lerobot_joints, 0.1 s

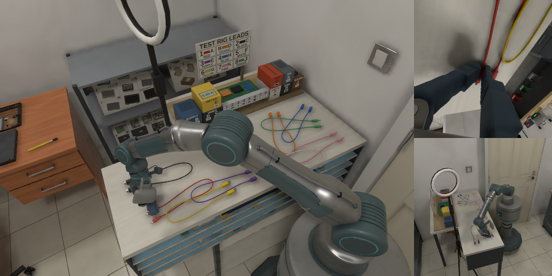R joints -30 55 69 18 76 -63, 526 373 13, -42 11 -90, -90 6 43, 7. Torso joints 134. Base. Camera 21 463 873, 56 -39 -73, -62 -78 -6
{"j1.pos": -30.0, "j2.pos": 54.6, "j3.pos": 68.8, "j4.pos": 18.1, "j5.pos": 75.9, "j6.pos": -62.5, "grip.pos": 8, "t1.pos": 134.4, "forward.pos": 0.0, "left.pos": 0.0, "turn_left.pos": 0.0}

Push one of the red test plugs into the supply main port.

{"j1.pos": -29.9, "j2.pos": 52.8, "j3.pos": 69.0, "j4.pos": 18.2, "j5.pos": 77.3, "j6.pos": -62.1, "grip.pos": 6, "t1.pos": 134.6, "forward.pos": 0.0, "left.pos": 0.0, "turn_left.pos": 0.0}
